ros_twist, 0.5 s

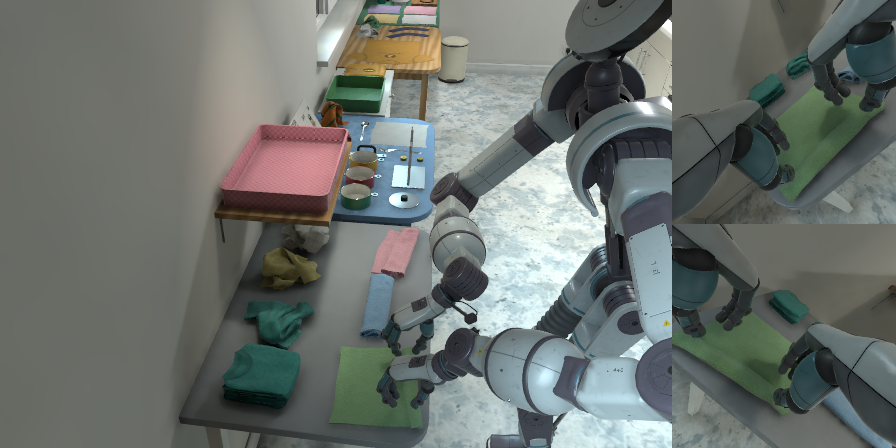R 445 220 800, 7 -1 -100, 98 18 7, 26, tips 21 35 153, 30 81 155, 6 81 154. L 442 381 799, 7 1 -100, -98 16 -7, 27, tips 21 -34 153, 30 -82 155, 6 -82 155. Base. Camera 456 1285 1892, 13 -82 -56, -99 -15 -1

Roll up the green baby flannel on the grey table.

right_twist: {linear: {x: -0.018, y: 0.001, z: -0.015}, angular: {x: 0.00, y: -0.05, z: 0.08}}
right_gripper: {position: 0.019}
right_thumb: {thumb_x: 0.001, thumb_y: 0.009, thumb_z: -0.001}
right_index: {index_x: 0.000, index_y: -0.007, index_z: -0.001}
right_middle: {middle_x: 0.000, middle_y: -0.002, middle_z: 0.000}
left_twist: {linear: {x: -0.030, y: 0.000, z: -0.015}, angular: {x: 0.01, y: -0.05, z: 0.07}}
left_gripper: {position: 0.018}
left_thumb: {thumb_x: 0.001, thumb_y: -0.011, thumb_z: -0.001}
left_index: {index_x: 0.000, index_y: 0.007, index_z: -0.001}
left_middle: {middle_x: 0.000, middle_y: 0.005, middle_z: -0.001}
cmd_vel: {linear: {x: 0.000, y: 0.000}, angular: {z: 0.000}}
